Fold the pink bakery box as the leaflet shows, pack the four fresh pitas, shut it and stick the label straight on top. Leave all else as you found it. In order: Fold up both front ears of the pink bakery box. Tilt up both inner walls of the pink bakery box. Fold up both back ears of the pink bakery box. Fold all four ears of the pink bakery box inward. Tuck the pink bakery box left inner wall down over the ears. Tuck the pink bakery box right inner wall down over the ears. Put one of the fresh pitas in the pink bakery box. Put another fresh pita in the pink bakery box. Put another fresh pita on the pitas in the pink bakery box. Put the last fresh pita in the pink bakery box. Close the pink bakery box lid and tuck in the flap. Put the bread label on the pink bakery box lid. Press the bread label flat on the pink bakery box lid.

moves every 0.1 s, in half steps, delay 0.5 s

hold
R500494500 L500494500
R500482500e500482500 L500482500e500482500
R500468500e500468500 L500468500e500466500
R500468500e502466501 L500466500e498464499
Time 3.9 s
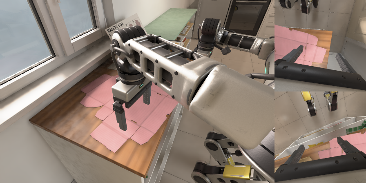C538 R570603407500600500444500417110e608579460 L495585327500600500444500417110e538533269

R500480500e502478501 L500480500e498478499
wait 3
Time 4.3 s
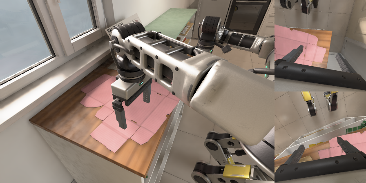C538 R570600407500600500444500417110e608578460 L495582327500600500444500417110e538532269

L500498500
hold
B500500502
B500500509
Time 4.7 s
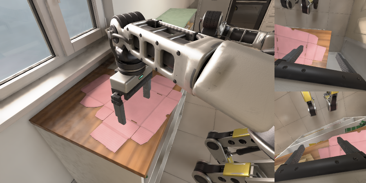C538 R570597407500600500444500417110e608573460 L495579327500600500444500417110e538526269

B500500520
B500500532
L499500497 B500500543
B500500553
R499500497 B500500561
L501500498 B500500568
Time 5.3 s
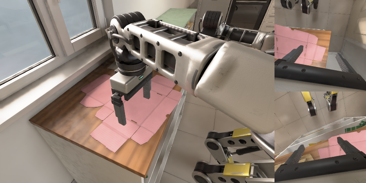C538 R569597406500600500444500417110e607573459 L496578326500600500444500417110e539526268

B500500573
B500500576
B500500578
B500500579
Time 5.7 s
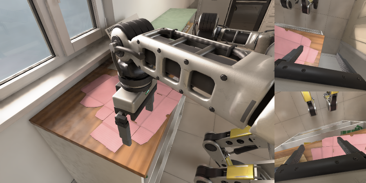C538 R562597398500600500455500411110e593573456 L499578310500600500455500411110e549527258

B500500578
B500500575
B500500569
B500500563
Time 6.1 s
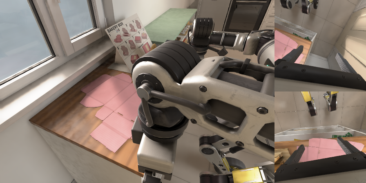C538 R553597383500600500475500403110e570573445 L510578282500600500475500403110e570527242

B500500555
B500500546
B500500535
R499500502 L499500502 B500500525
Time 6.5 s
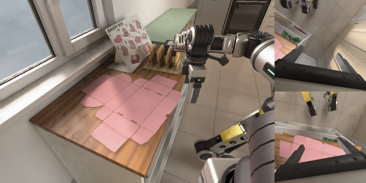C538 R546597364500600500498500400110e549573429 L528578256500600500498500400110e596527231

B500500513
L496500502 B504500504
B516500499
R499500502 L497500501 B532500499
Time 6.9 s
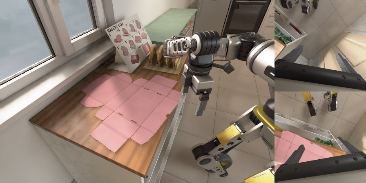C538 R544597349500600500515500401110e536573414 L544578240500600500515500401110e615527227

B545500500
B552500500
B552500500
B545500500
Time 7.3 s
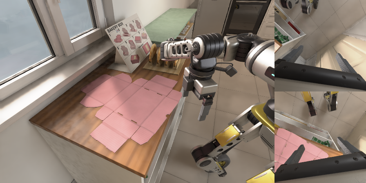C538 R544596345500600500520500402110e532573409 L549578237500600500520500402110e620527227

B532500500
B515500500
B502500495
B497500485
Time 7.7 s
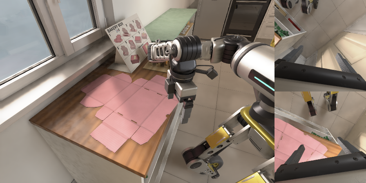C538 R527596342500600500520500402110e516573407 L532578233500600500520500402110e603526223

R500500500 B498500471
L497502501 B500500458
R499500502 B501500446
R501500503 L499500502 B501500438
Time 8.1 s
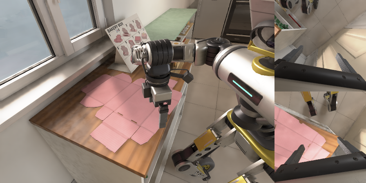C538 R512597339500600500520500402110e501573404 L517579230500600500520500402110e588526221

B500500431
L499500502 B500500426
B500500424
B500500424
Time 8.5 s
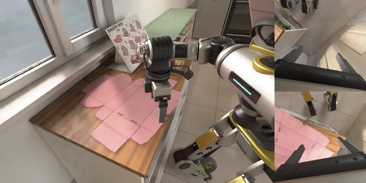C538 R513596346500600500512500401110e507573411 L510578237500600500512500401110e580526222

B500500427
L500498500 B500500432
B500500440
B500500449
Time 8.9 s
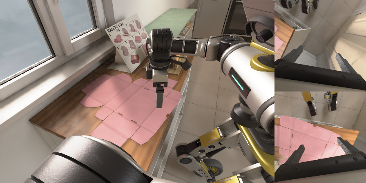C538 R517596364500600500492500400110e524573428 L491578258500600500492500400110e556526228

L501500498 B500500460
B500500472
R498500499 B500500486
L501500496
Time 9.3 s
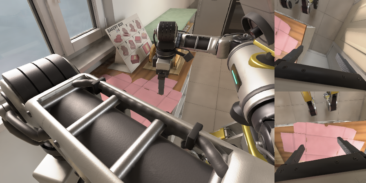C538 R524596381500600500470500405110e545573443 L475578283500600500470500405110e533526240

hold
hold
R500500500
hold
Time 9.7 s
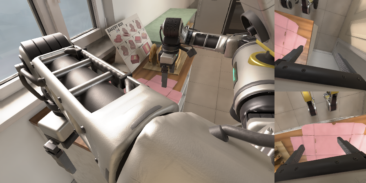C538 R530596390500600500458500409110e558573448 L469578299500600500458500409110e521526249

hold
hold
L499500497
L500500493500498500500
L500502486502494501500
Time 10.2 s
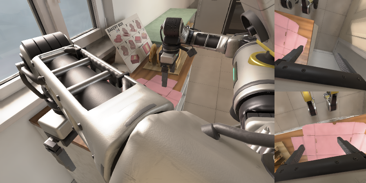C538 R530596390500600500458500409110e559573448 L469578299500600500458500409110e521526249

L500502478502492501500e512504486
L500504471503490499500e514504483
L501504469503490499500e516508480
L503508463504488501500e520514475
L504510459504486501500e522518471
L505514457506484499500e521522469
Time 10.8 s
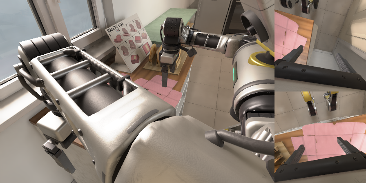C538 R530596390500600500458500409110e559573448 L469578298499600500460500409110e521527248

L506518458506482499500e522526467
L508524460508484498500e522530467
L510530463509484497500e522536467
L511536469511484495500e518542469
